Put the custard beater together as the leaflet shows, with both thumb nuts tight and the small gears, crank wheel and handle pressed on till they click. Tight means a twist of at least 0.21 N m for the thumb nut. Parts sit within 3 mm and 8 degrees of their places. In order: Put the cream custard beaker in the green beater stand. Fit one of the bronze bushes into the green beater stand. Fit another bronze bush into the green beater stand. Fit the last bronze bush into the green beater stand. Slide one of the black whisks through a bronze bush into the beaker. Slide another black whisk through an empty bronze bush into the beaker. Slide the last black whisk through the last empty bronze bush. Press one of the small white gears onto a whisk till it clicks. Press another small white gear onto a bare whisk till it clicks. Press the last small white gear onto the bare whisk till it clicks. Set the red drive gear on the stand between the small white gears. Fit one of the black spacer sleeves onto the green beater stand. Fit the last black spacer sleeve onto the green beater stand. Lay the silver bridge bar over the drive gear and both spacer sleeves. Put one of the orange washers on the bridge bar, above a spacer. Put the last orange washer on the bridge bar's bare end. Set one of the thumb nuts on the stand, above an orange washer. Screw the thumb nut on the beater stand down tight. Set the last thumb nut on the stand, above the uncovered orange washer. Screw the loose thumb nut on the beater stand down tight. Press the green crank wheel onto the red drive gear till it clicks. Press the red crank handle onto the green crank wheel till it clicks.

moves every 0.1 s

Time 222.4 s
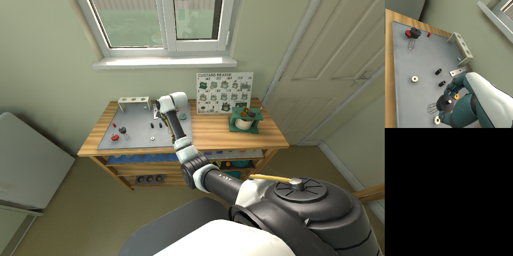C549 R460634384501600500427501569033t515522625i524570626m506570625r490542557l478541552e499612298 E475548

R550481497500508500500
R555484498500508500500
R556484500500508500500
R556485502500509500500
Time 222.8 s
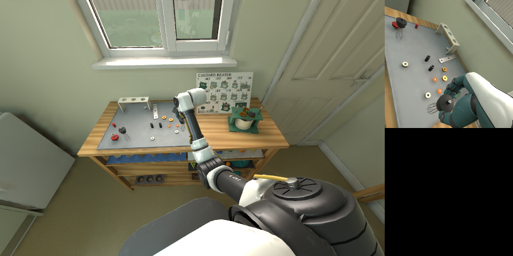C549 R483628384501600501436500577033t515522625i524570626m506570625r490542556l478542551e513618299 E475548

R555484504500509500500
R554484505499508500500
R554484506499508500500
R555484507500509500500
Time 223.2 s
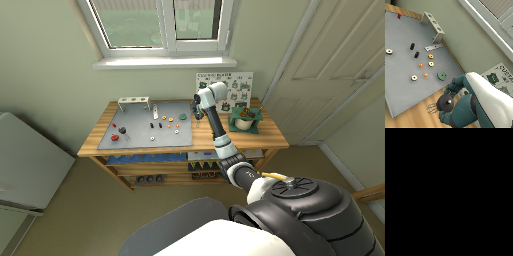C549 R506623387501600500446500584033t515522625i524570626m506570625r490542556l478542551e535618303 E475548

R554484508500509500500
R554483510500509499500
R554484510500509499500
R554484511500509500500
